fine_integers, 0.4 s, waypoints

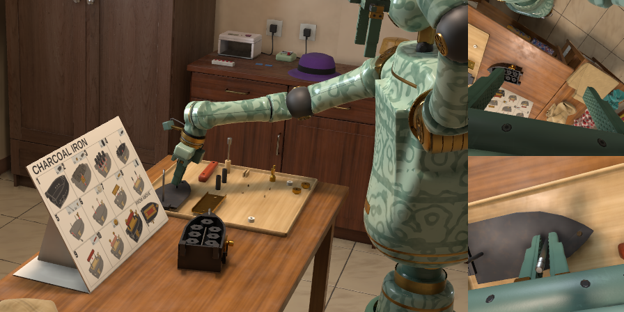R 630 -346 824, 28 -8 -96, -28 -96 0, 10. L 243 228 1352, 5 0 -100, -1 100 -1, 110. Base. Camera 499 1714 1635, -1 -94 -33, -100 -1 6
62961,-34604,82374,30376,-4352,4557,975,24280,22753,135178,-97,30964,-77,11000,0,0,0

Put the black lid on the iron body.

62922,-34566,83518,30364,-4401,4555,47,24269,22767,135177,-98,30965,-78,11000,13,3,-4
